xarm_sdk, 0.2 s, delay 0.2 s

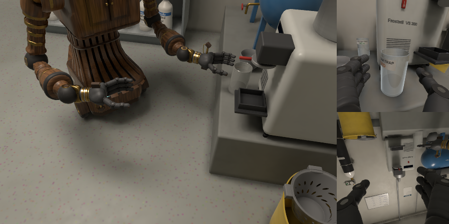R 480 -109 474, 57 82 0, -82 57 0, 104, tips 0 -62 145, 23 60 146, 0 60 146, -23 60 147. L 506 423 416, 87 50 -1, 50 -87 0, 103, tips 0 62 145, 23 -59 147, 0 -59 147, -23 -59 147. Camera 1199 -434 1166, -57 42 -71, 57 82 2
right.set_servo_cartesian([480.2, -109.3, 474.3, 48.6, 89.7, 103.7])
right.set_gripper_position(703)
right.move_thumb(0.0, -61.7, 144.8)
right.move_index(23.0, 59.9, 146.3)
right.move_middle(0.0, 60.3, 146.4)
right.move_ring(-23.0, 59.6, 146.9)
left.set_servo_cartesian([505.9, 423.4, 416.5, -170.9, -89.6, 20.7])
left.set_gripper_position(696)
left.move_thumb(0.0, 61.5, 144.9)
left.move_index(23.0, -59.5, 146.9)
left.move_middle(0.0, -59.4, 146.9)
left.move_ring(-23.0, -59.4, 146.9)

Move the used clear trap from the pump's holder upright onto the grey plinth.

right.set_servo_cartesian([480.2, -109.3, 474.2, 52.9, 89.7, 108.0])
right.set_gripper_position(705)
right.move_index(23.0, 60.7, 146.8)
right.move_middle(0.0, 60.8, 146.9)
right.move_ring(-23.0, 59.9, 146.9)
left.set_servo_cartesian([459.9, 397.1, 430.6, 79.3, -89.8, 130.5])
left.set_gripper_position(701)
left.move_thumb(0.0, 62.7, 144.7)
left.move_index(23.0, -59.6, 146.6)
left.move_middle(0.0, -60.6, 146.7)
left.move_ring(-23.0, -60.5, 146.6)
